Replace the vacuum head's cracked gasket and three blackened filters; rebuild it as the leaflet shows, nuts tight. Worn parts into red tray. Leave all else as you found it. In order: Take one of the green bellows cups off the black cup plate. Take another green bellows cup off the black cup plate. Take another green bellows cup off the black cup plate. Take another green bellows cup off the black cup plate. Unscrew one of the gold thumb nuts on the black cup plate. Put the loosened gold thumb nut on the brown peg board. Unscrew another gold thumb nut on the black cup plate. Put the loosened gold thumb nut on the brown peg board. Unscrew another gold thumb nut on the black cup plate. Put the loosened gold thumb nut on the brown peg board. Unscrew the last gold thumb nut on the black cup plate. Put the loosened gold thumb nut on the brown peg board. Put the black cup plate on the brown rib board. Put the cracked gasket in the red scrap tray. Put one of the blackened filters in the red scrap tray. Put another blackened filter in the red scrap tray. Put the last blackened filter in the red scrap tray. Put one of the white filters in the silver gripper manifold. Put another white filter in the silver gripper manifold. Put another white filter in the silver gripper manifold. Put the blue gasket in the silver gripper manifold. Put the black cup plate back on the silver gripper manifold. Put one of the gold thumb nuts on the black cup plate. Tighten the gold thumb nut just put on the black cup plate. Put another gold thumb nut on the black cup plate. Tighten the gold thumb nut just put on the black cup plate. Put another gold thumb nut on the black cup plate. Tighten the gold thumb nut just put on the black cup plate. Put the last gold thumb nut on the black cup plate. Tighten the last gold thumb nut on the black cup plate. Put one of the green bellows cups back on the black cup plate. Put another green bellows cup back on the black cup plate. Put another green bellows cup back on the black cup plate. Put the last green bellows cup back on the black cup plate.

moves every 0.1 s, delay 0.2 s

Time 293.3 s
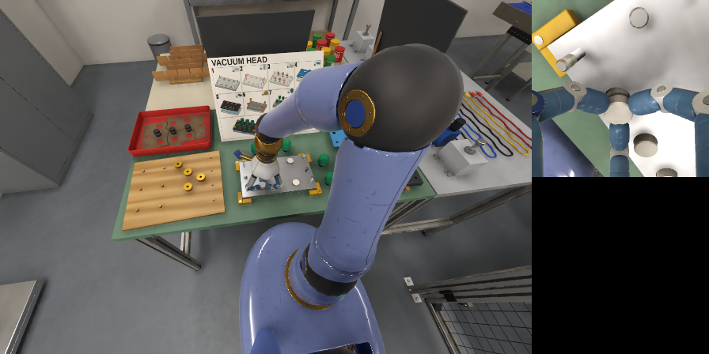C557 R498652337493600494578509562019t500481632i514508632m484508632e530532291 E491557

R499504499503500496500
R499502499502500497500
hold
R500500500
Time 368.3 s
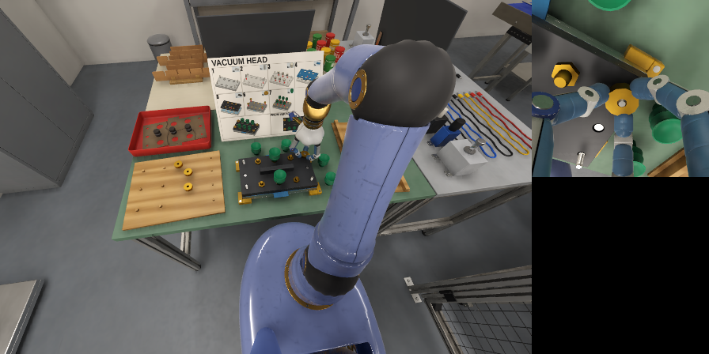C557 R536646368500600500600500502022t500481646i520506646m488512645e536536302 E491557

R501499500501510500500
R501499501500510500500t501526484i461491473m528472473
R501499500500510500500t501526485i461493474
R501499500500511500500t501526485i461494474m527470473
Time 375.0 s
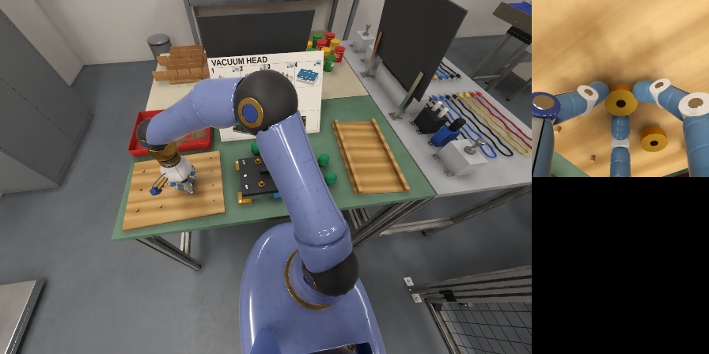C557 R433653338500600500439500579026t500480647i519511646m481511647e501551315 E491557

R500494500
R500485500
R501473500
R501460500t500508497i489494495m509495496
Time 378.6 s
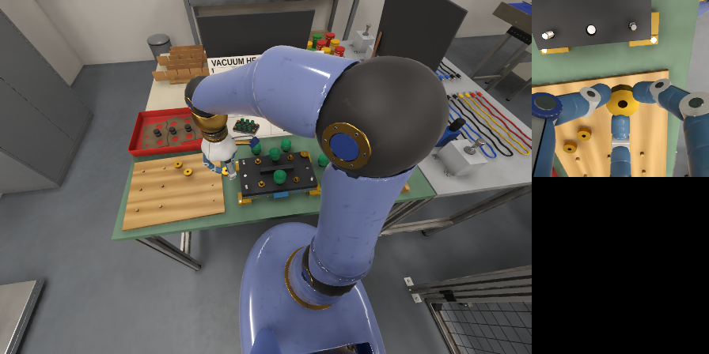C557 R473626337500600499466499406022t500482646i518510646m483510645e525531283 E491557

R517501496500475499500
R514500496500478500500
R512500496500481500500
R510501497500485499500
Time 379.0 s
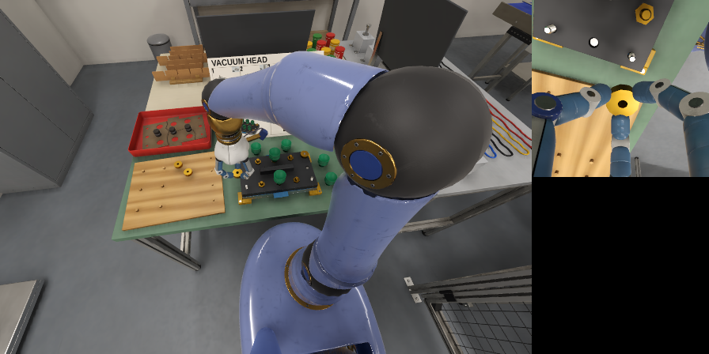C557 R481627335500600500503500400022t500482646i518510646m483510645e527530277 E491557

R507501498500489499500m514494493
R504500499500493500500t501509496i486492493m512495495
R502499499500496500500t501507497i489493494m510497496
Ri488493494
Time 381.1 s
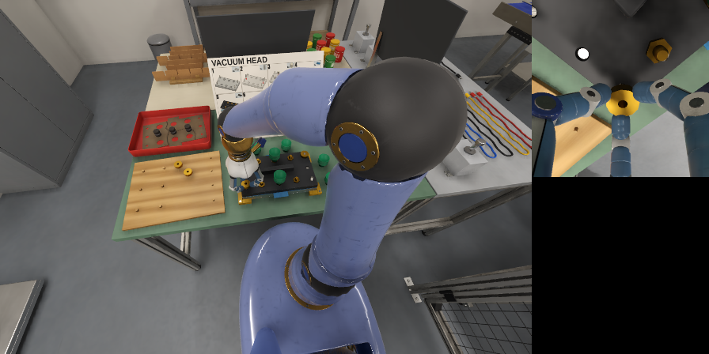C557 R484642334500600500538500407023t500482646i518510646m483510646e526531283 E491557

R500504500
R500504500
R500503500e496501500
R500502500
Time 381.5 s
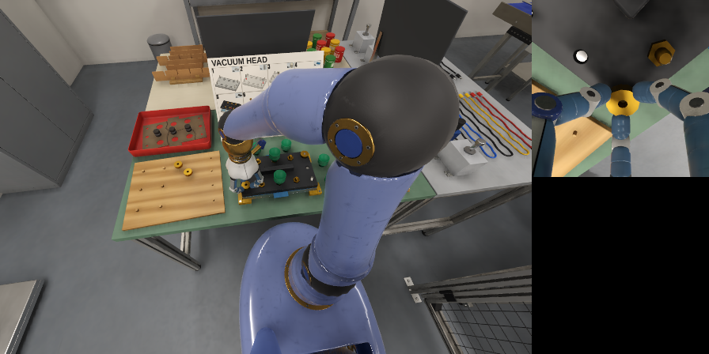C557 R484644334500600500537500407023t500482646i519510646m483510646e525531284 E491557

Rt501508496i484491491m511496495
Rt501510496i483490491m512495495
Rt501511495i482490490m514494493
R499501500500504500500t501511495i483491491
R499501500500524501500t501511496
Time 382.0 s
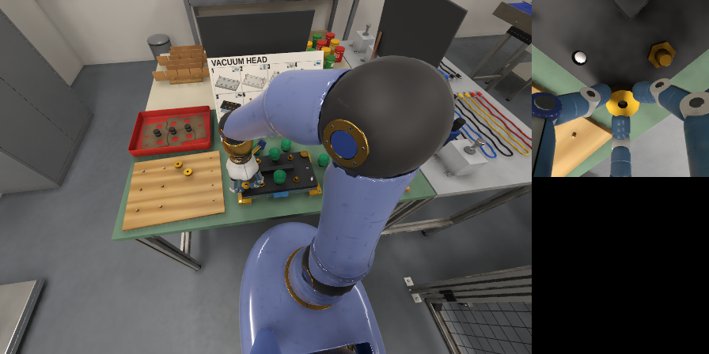C557 R484644334500600500538500407023t500482646i518510646m484510646e524531284 E491557

R500501500500547501500t501511496
R500501500500558500500t501510495m512494494
R500501500499559500500
R499501500500560501500t501511495
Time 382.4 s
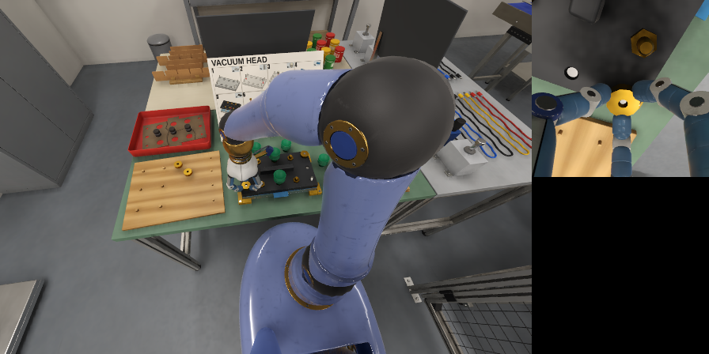C557 R484644334500600501481501402023t500482646i519509646m485511645e524531284 E491557

R499501499500560501500
R499501499500560501500
R498501499499560500500t501512495i481493491m511494495
R498501499500560500500t501512495
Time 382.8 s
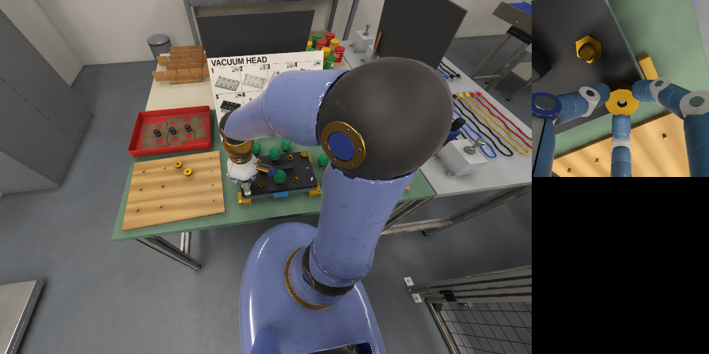C557 R484644334500600500412500452023t500481646i519509646m484510645e524531283 E491557

R498501500500559501500t501512495i480492490
R498501500500560501500t501512494m512496495
R498501500500560501500t501512494i481492490
R498501500500559501500t501513495i482493491
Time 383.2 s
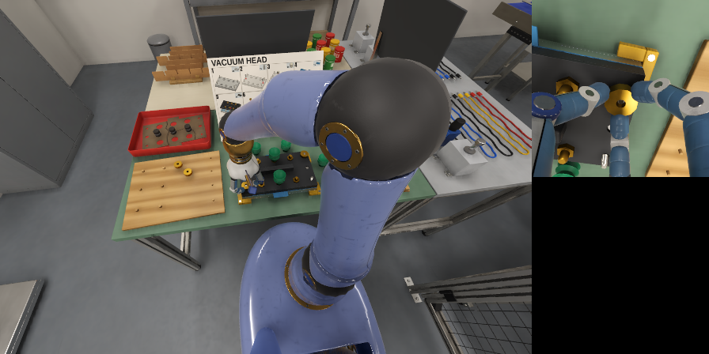C557 R484644334501600500408501539023t500481647i518509645m483508645e523531283 E491557

R497500501500559501500t501513495i482492491
R497500501500560501500t501513495i482491490
R498501501500560501500t501513494
R498501501500560501500
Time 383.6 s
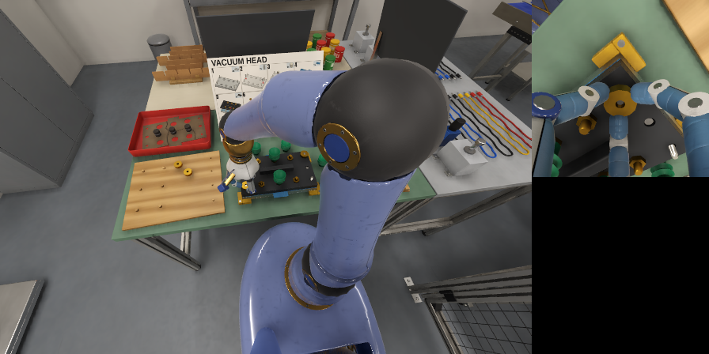C557 R484644334500600499472501596023t500480647i516509645m482508646e523531283 E491557

R498500501500559500500t501513494i484491491m515497494
R498500501501559500500t501512495
R498500501501560501500
R499500501501561501500t501512495i486490492
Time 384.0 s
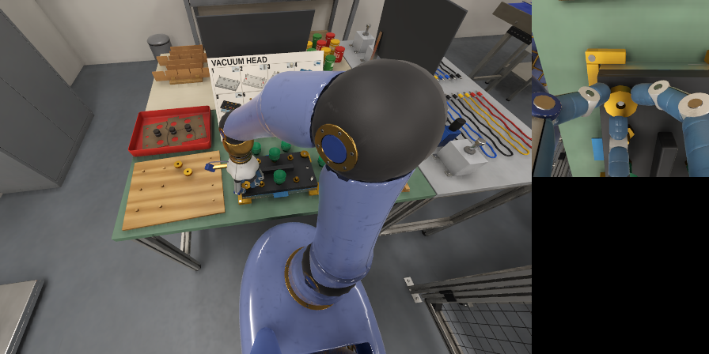C557 R484644334501600499556500583023t500481646i516510645m481509646e522531283 E491557

R499500502500560501500
R499500502500559501500
R499500502500559500500
R499500501500559500500
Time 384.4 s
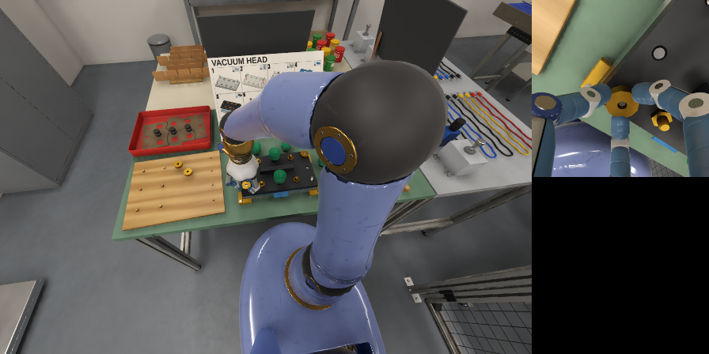C557 R484644334500600500600500508023t500482646i517510646m482510646e522531282 E491557

R500500501501556500500
R500500501501535500500t501510495m514494493
R500500501500512500500
Rt501508496i485491492m511496495
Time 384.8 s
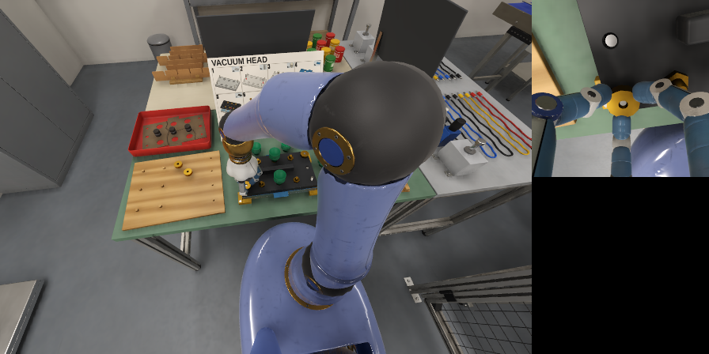C557 R484644334500600500579500439023t500483646i518510646m484511646e522531282 E491557

Rt501509496i484491491m513495494
R500500500t501508497i487492494m510495496
R500500500500499500500t500503499i495497498m504498499
R500500500500497500500t500499500i501500500m499500500
R500501501500492500500i501501500m499501500
R500501501500484500500t500498500i501501500m498501500
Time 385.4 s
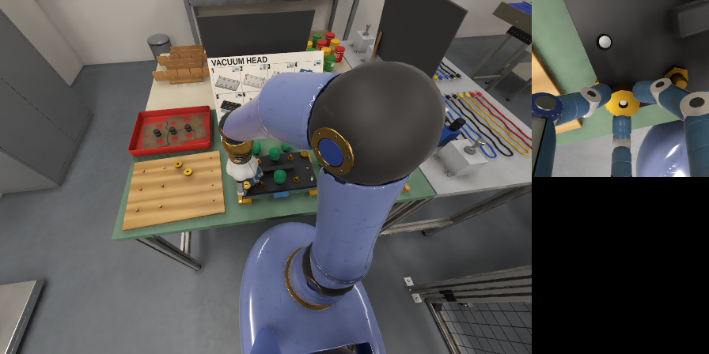C557 R484644334500600500578500438024t500482646i519511646m483511646e522531282 E491557

R500500500500467500500t500498500i502501500m499502500
R500500500500450500500t500496500i503501500m498502500
R501500500500443500500i503501499m498502499
R501500500500442500500i501500500
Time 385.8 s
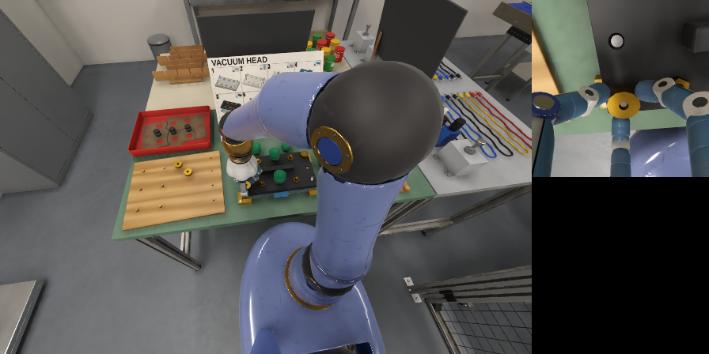C557 R484644334500600500596500471029t500480646i521512646m480513646e522531283 E491557

R500500500500442500500t500497500i499500500m499500500
R500500500500443500500
R500500500500442500500i499500500
R500499500500443500500t500499500m499499500
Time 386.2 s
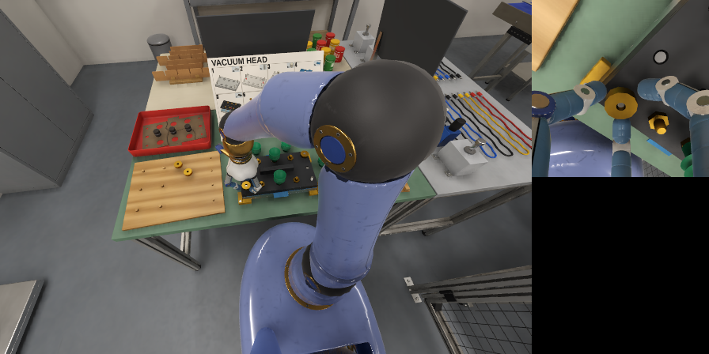C557 R484644334500600500584500555034t500476646i522513646m478514646e523531283 E491557

R500499500500443500500t500499500i501500500
R501500500500443500500
R501500500500442500500
R500500500500442500500
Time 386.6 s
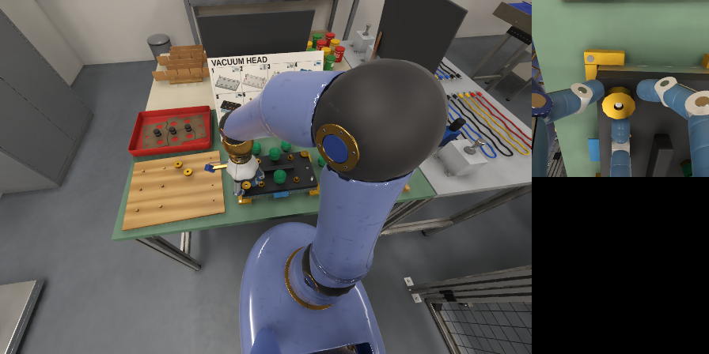C557 R484644334500600500513500599035t500474646i522513646m478513646e523531283 E491557

R500500500500442499500
R500500500500442499500
R500500500500442500500
R500500500500442500500
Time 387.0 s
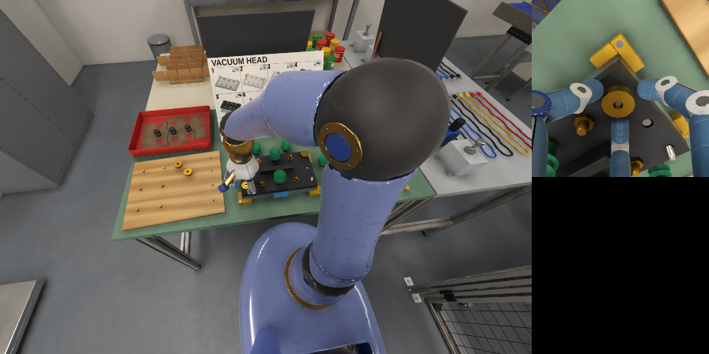C557 R484644334500600500432500573036t500474646i523513646m477513646e523531284 E491557

R501500500500443500500
R500500500500442500500
R500500500501442499500
R500499500501442499500
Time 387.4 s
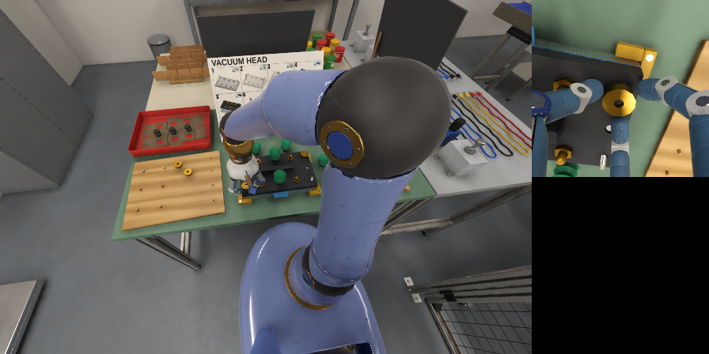C557 R485644334500600500400500496036t500474646i523513646m477513646e524531284 E491557

R500499499500442500500
R500500500500442500500
R501500500500442499500
R501500500500442499500
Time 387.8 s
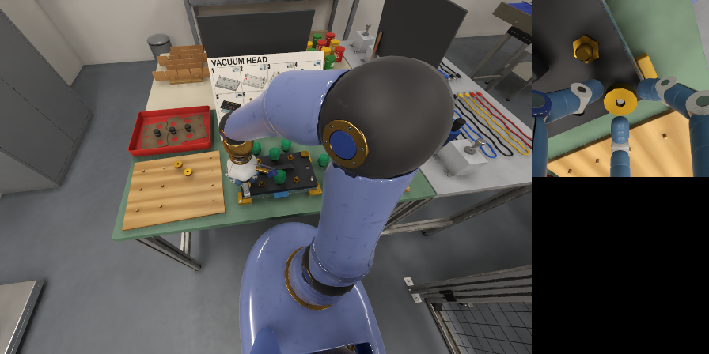C557 R484644334500600500439500421036t500474646i523513646m477513646e525531284 E491557

R500500500500442500500
R500500500500447500500
R500500500500467500500
hold
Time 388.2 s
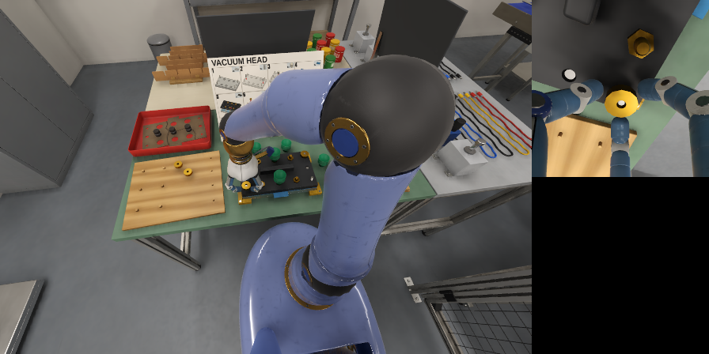C557 R484644334500600500522500402036t500474646i523513646m477513646e525531284 E491557

hold
hold
Rt500504500i496498500m503498500
hold
Rt500504500
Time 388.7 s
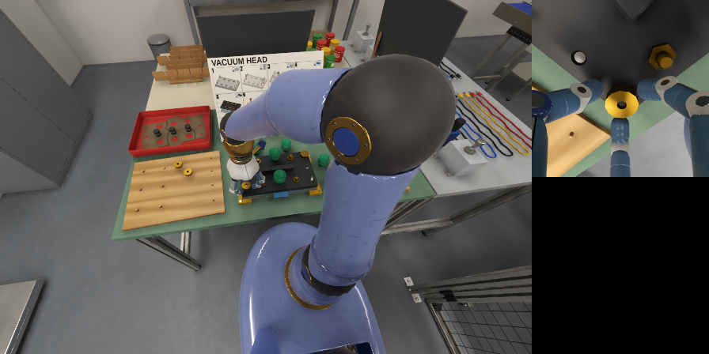C557 R485644334500600500540500408036t500474646i523513646m477513646e525531284 E491557

Rt500504500i496498500m503498500
Rt500504500i500501500m503498500
Rt500504500m504498500
Rt500501500i498499500m501500500
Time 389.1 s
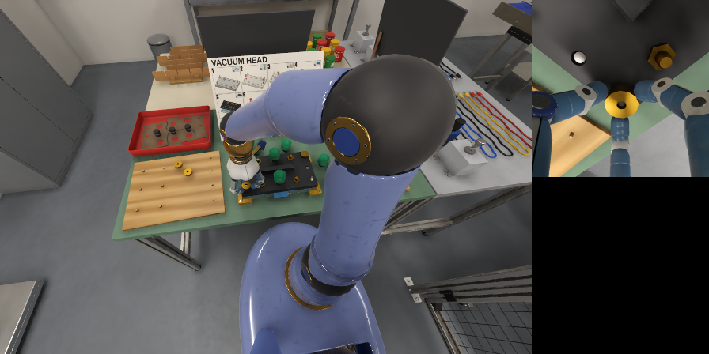C557 R485644334500600500540500408027t500479646i520511647m481511646e525531284 E491557

Rt500504498i491495497m506497497
Rt500506497i488493495m509495496
Rt500508496i488493494m510494495
R500499500500513500500i488493494m511494495
R500499500500536500500
R500499500500553500500
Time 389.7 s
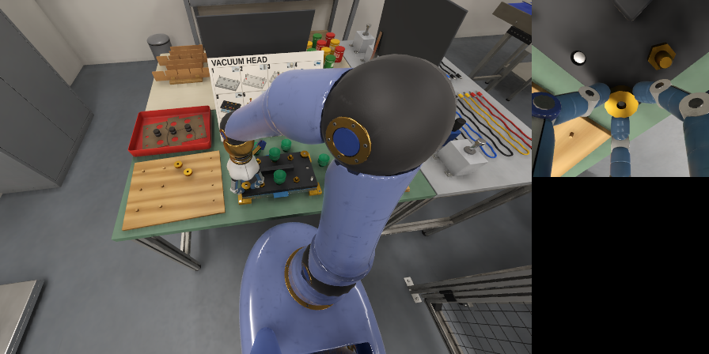C557 R485644334500600500538500407024t500481646i518511646m482510646e525531284 E491557

R500499500500559500500t500510496i486493494m511492494
R500500500500559500500t500511495i485492492m513491493
R500500500500559501500t500512494i483492491m514491492
R500499500500559501500
